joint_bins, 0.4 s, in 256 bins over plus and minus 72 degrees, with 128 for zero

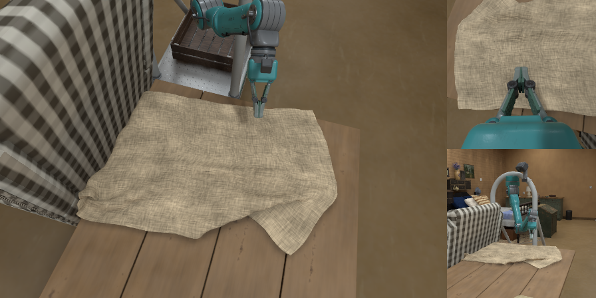R joints -42 26 101 -18 -86 -157, 885 424 913, 67 18 -72, 24 -97 -2, 0. Camera 1294 416 1463, -44 -9 -89, -27 96 4

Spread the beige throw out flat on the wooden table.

119 130 121 133 130 124 0
